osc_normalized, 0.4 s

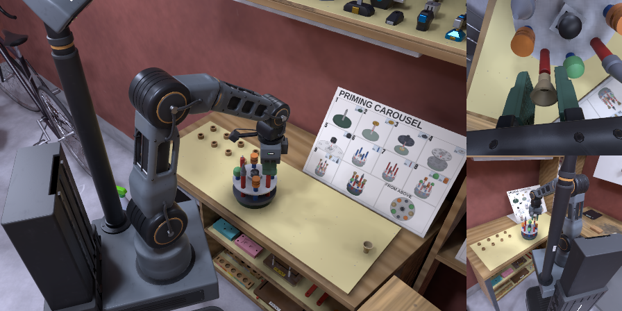R 390 134 162, 0 0 -100, 29 96 0, 25. Base. Camera 79 -675 922, 19 74 -64, 97 -26 -2

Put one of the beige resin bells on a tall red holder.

[0.003, 0.004, -0.050, 0.000, 0.000, 0.000, 0.71, 0.000, 0.000, 0.000]
